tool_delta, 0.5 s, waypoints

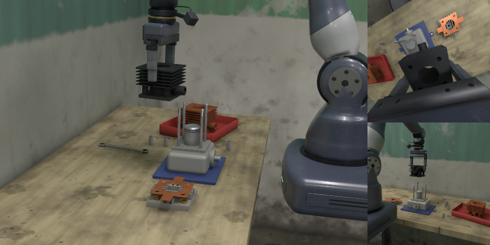R -49 218 1194, -1 100 0, -35 0 -94, 93. Base. Camera 1238, 1 27 96, 100 -3 0

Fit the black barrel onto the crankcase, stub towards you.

R565439509500500485490 B500500500
